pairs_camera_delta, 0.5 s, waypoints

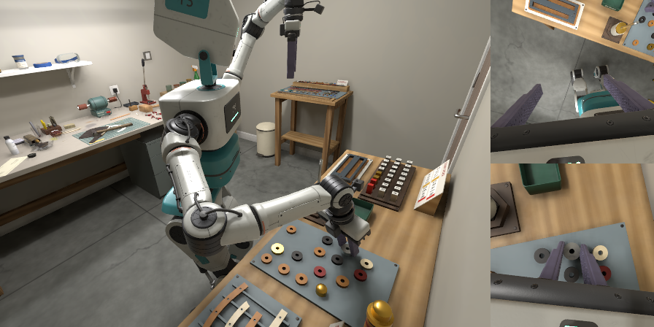R 302 243 727, 37 69 62, 52 40 -76, 33. L 174 -344 930, 5 87 49, -22 49 -85, 128. Base. Camera 604, -5 -87 -49

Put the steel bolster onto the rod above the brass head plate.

R: position x=-31 y=-196 z=+2 rotation rx=-0.8 ry=-9.8 rz=-5.3 grip=-10 | L: position x=+0 y=+0 z=+0 | base forward=+0 left=+0 turn_left=+0.0
